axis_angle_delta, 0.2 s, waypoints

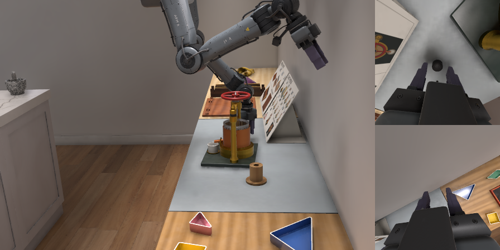R 530 -404 515, 52 -17 -84, -31 -95 0, 43. L 300 322 41, 0 0 -100, -86 -50 0, 49. Base. Camera 300 -1762 758, -14 94 -30, 99 13 -5

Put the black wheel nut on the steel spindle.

right position: 0.0 0.0 0.0
left position: 0.0 0.0 -2.5; rotation: 0.49 -0.08 -0.87 0.2
base: 0.0 0.0 0.0
